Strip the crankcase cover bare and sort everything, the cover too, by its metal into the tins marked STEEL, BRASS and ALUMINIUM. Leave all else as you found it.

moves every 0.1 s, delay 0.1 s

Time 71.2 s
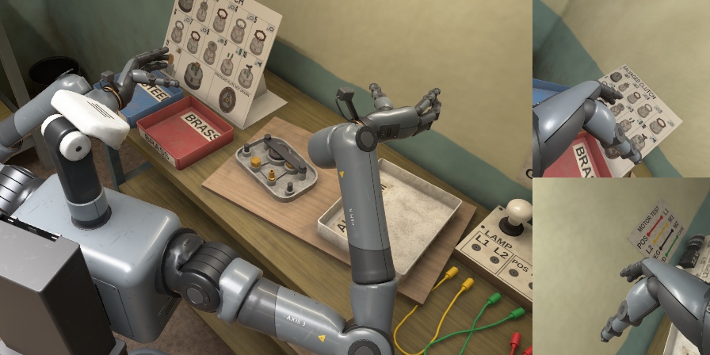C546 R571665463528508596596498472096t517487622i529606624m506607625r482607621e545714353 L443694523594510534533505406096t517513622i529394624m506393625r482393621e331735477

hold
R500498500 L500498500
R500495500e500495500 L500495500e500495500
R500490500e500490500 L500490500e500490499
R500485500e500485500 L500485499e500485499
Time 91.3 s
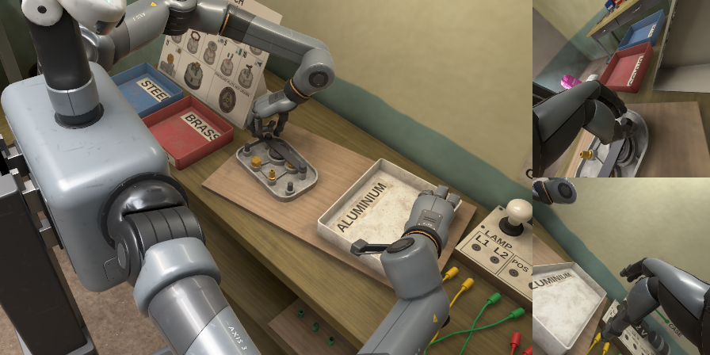C546 R577696406532585543537448577096t517487622i529606623m506607625r482607621e507656294 L505727506500600499600500496024t517473624i525433625m506433624r487460567e452648512

L499499500500548500500
L499500500500548500500
L500500500500548500500
L500500500500548501500
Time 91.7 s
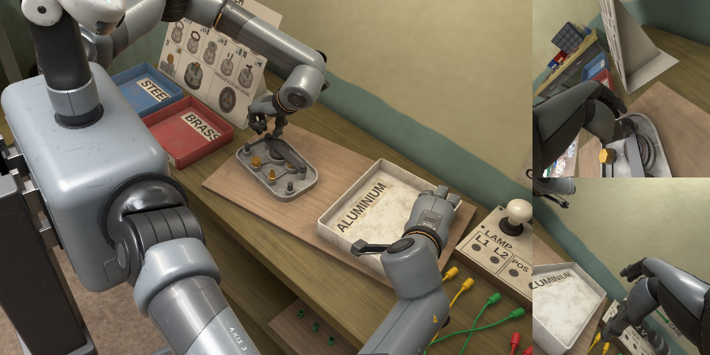C546 R577696406532585543537448577096t517487622i529606623m506607625r482607621e507656294 L505727505500600499564499423024t517473624i525433625m506433624r487460567e449639514

L500500500500548501500
L500500499500548500500
L499500499500547500500
L499500499500545500500
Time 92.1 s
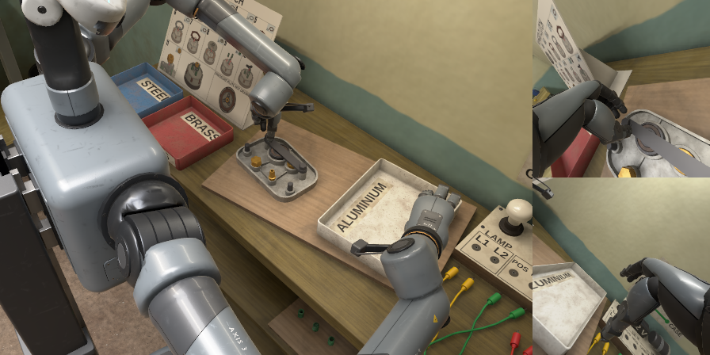C546 R577696406532585543537448577096t517487622i529606623m506607625r482607621e507656294 L505727505500600500504500400024t517473624i525433625m506433624r487460567e441633517

L499500500499542500500
L499499500499538500500
L499500500500535500500
L500500500500532500500
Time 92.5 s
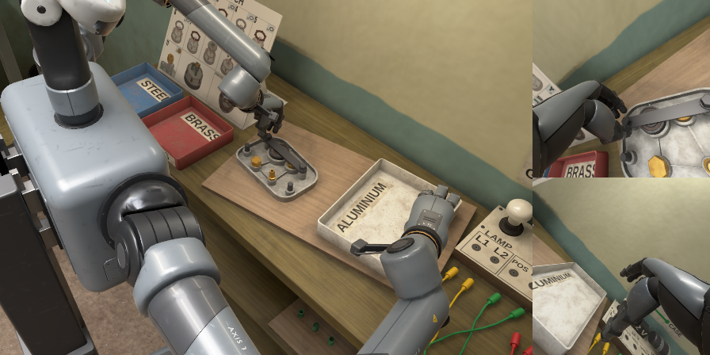C546 R577696406532585543537448577096t517487622i529606623m506607625r482607621e507656294 L505727505500600500443500418024t517473624i525433625m506433624r487460567e427628520

L500500500499529500500
L500500500499527500500e483493499
L500502500499523500500
L500503500500518500500
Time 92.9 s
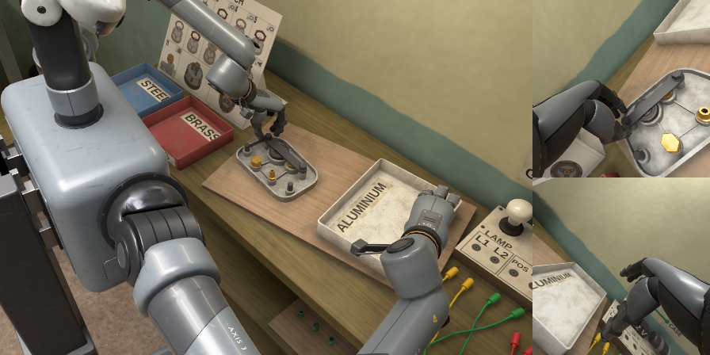C546 R577696406532585543537448577096t517487622i529606623m506607625r482607621e507657294 L505727505500600500410500456024t517473624i525433625m506433624r487460567e417625521

L500503501500511500500t499495500i499506500m500504500
hold
Lt500495500i499507499m500504500
L500500500500500500500t500495500i499507499m500505500
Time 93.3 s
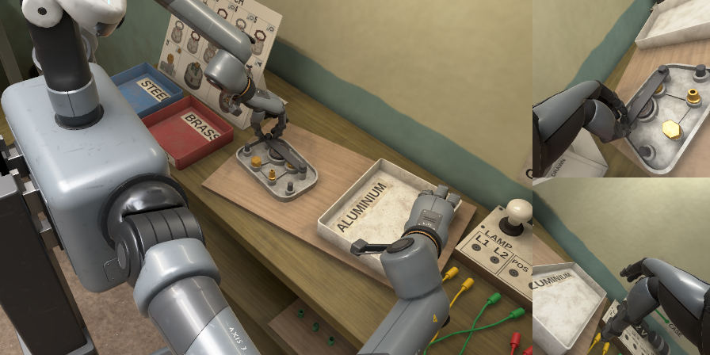C546 R577696406532585543537448577096t517487622i529606623m506607625r482607621e507656294 L505728505500600500405500469017t517470624i525437625m506436624r487460567e417625521

Lt500495500
Lt500501500i500499500m500505500
Lt500501499m500502500
Lt501492498i500504499m500502499r500500499
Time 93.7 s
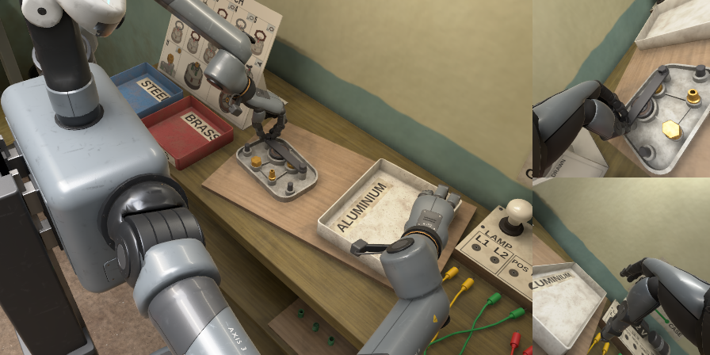C546 R577696406532585543537448577096t517487622i529606623m506607625r482607621e507656294 L505728505500600500405500469012t516468624i525440625m506440625r487460567e417625521

Lt501486496i499507498m500503498r500500497
Lt501490498i500505499m500502499
Lt501490497i500505498m500503498r500500497
L500500501t501489497i499506498m500505498r500500497
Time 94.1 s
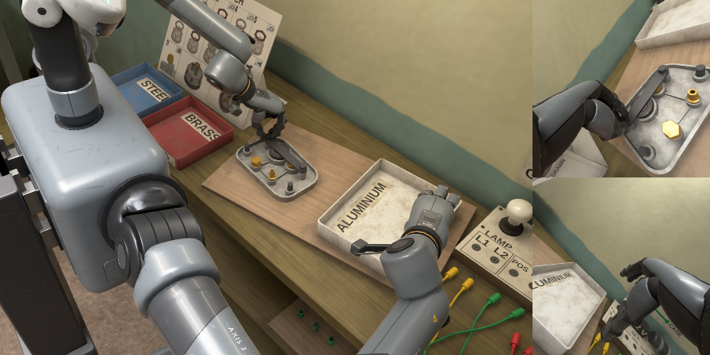C546 R577696406532585543537448577096t517487622i529606623m506607625r482607621e507656294 L505728505500600500405500469009t516466624i525441625m506440625r487460564e417625521

Lt501488497r500500497
Lr500500497
Lt501488496i499507498r500500497
L500500501500497500500
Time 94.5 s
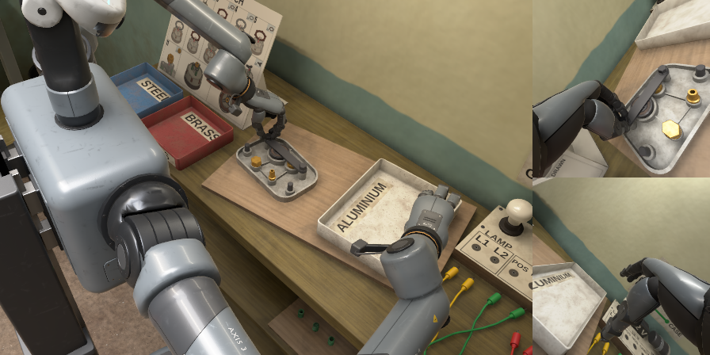C546 R577696405532585543537448577096t517487622i529606623m506607625r482607621e507656294 L505728505500600500405500469009t516466624i525441625m506440624r487460560e417625521

L500500501500490500500r500499498
L501500501500482500500t501489497r500499498
L501500500500476500500
L501500501500471500500r500499499
